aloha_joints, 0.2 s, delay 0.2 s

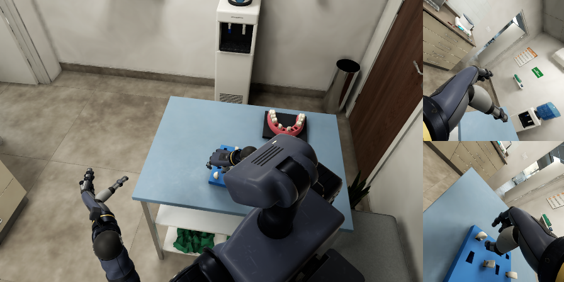R joints 0 13 -2 127 22 -79 -25, 476 -201 933, 25 -10 -96, 82 56 15, 24, tips 15 20 124, 15 74 125, 6 43 74, -10 40 66, -21 39 59. L joints 11 18 15 139 40 -66 87, 510 217 1228, 58 -81 -5, -81 -58 5, 96, tips 15 12 123, 21 -106 124, 4 -106 125, -13 -107 122, -28 -104 102. Torso joints 765. Base. Camera -101 321 1997, 50 -43 -75, -64 -77 1
[0.200, 0.317, 0.253, 2.432, 0.692, -1.153, 1.512, 1.00, 0.015, 0.012, 0.123, 0.021, -0.106, 0.124, 0.004, -0.106, 0.125, -0.013, -0.107, 0.122, -0.028, -0.104, 0.102, 0.000, 0.220, -0.029, 2.215, 0.393, -1.372, -0.439, 0.25, 0.015, 0.020, 0.124, 0.015, 0.074, 0.125, 0.006, 0.043, 0.074, -0.010, 0.040, 0.066, -0.021, 0.039, 0.059, 0.765, 0.000, 0.000, 0.000]

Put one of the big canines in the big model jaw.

[0.199, 0.317, 0.253, 2.432, 0.692, -1.153, 1.512, 1.00, 0.015, 0.012, 0.123, 0.021, -0.106, 0.124, 0.004, -0.106, 0.125, -0.013, -0.107, 0.122, -0.028, -0.104, 0.102, -0.042, 0.218, -0.036, 2.168, 0.386, -1.286, -0.463, 0.16, 0.015, 0.026, 0.124, 0.015, 0.067, 0.126, 0.006, 0.044, 0.074, -0.010, 0.040, 0.066, -0.021, 0.039, 0.059, 0.765, 0.000, 0.000, 0.000]
